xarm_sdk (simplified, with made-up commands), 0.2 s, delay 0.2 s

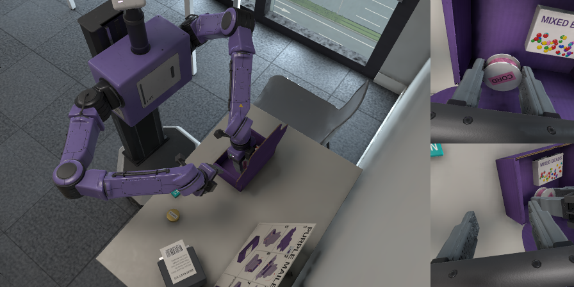R 516 -137 122, -2 53 -85, -3 85 53, 67. L 545 -1 76, 21 1 -98, -2 100 0, 47. Base. Camera 868 -528 1230, -34 39 -86, 74 67 1
right.set_servo_cartesian([515.8, -137.1, 122.3, 148.1, -0.2, -177.7])
right.set_gripper_position(604)
left.set_servo_cartesian([545.4, -1.4, 75.6, 179.8, 11.9, -178.7])
left.set_gripper_position(425)
base.move(0.0, 0.0, 0.0)

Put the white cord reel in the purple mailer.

right.set_servo_cartesian([516.0, -136.0, 122.4, 148.1, -0.3, -177.7])
left.set_servo_cartesian([547.2, -8.4, 20.3, 180.2, 12.1, -178.1])
left.set_gripper_position(372)
